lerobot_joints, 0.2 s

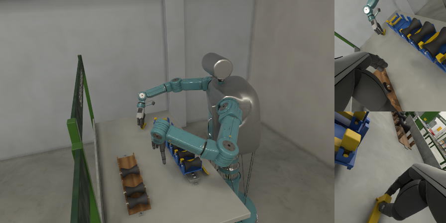R joints 90 32 -97 51 128 -61 -73, 615 -211 27, 0 0 -100, 21 98 0, 5, tips 15 31 124, 17 59 125, 7 44 69. L joints 55 75 -25 94 111 -91 -51, 438 400 191, 0 0 -100, -34 94 0, 96, tips 15 22 118, 21 -115 119, 5 -115 120. Torso joints 277. Base. Camera 345 1341 849, 4 -91 -42, -100 -2 -5
{"right_j1.pos": 90.5, "right_j2.pos": 32.1, "right_j3.pos": -96.6, "right_j4.pos": 50.7, "right_j5.pos": 127.7, "right_j6.pos": -61.3, "right_j7.pos": -72.7, "right_grip.pos": 6, "right_thumb_x.pos": 15.3, "right_thumb_y.pos": 31.1, "right_thumb_z.pos": 123.9, "right_index_x.pos": 16.6, "right_index_y.pos": 58.9, "right_index_z.pos": 125.3, "right_middle_x.pos": 6.8, "right_middle_y.pos": 44.0, "right_middle_z.pos": 69.3, "left_j1.pos": 55.4, "left_j2.pos": 74.8, "left_j3.pos": -25.2, "left_j4.pos": 94.5, "left_j5.pos": 111.4, "left_j6.pos": -91.4, "left_j7.pos": -51.4, "left_grip.pos": 100, "left_thumb_x.pos": 15.4, "left_thumb_y.pos": 21.5, "left_thumb_z.pos": 118.0, "left_index_x.pos": 21.1, "left_index_y.pos": -115.0, "left_index_z.pos": 118.7, "left_middle_x.pos": 4.5, "left_middle_y.pos": -115.0, "left_middle_z.pos": 120.0, "t1.pos": 277.1, "forward.pos": 0.0, "left.pos": 0.0, "turn_left.pos": 0.0}

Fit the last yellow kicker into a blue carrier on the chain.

{"right_j1.pos": 94.2, "right_j2.pos": 34.6, "right_j3.pos": -96.8, "right_j4.pos": 56.7, "right_j5.pos": 126.0, "right_j6.pos": -61.5, "right_j7.pos": -65.9, "right_grip.pos": 0, "right_thumb_x.pos": 16.3, "right_thumb_y.pos": 43.4, "right_thumb_z.pos": 120.4, "right_index_x.pos": 17.7, "right_index_y.pos": 47.6, "right_index_z.pos": 121.4, "right_middle_x.pos": 6.8, "right_middle_y.pos": 44.0, "right_middle_z.pos": 67.3, "left_j1.pos": 55.3, "left_j2.pos": 74.8, "left_j3.pos": -25.2, "left_j4.pos": 94.5, "left_j5.pos": 111.5, "left_j6.pos": -91.3, "left_j7.pos": -51.5, "left_grip.pos": 100, "left_thumb_x.pos": 15.7, "left_thumb_y.pos": 21.6, "left_thumb_z.pos": 117.9, "left_index_x.pos": 21.1, "left_index_y.pos": -114.9, "left_index_z.pos": 118.8, "left_middle_x.pos": 4.5, "left_middle_y.pos": -115.0, "left_middle_z.pos": 120.0, "t1.pos": 277.1, "forward.pos": 0.0, "left.pos": 0.0, "turn_left.pos": 0.0}
